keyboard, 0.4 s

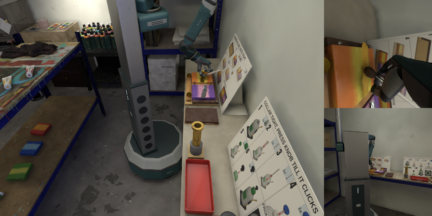R 241 664 1090, 16 85 -50, 94 3 34, 1, tips 18 35 106, 19 56 108, 7 45 63. Base. Camera 735, -4 64 77, 100 6 0

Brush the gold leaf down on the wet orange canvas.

> a1 r5 s5 e1 x1
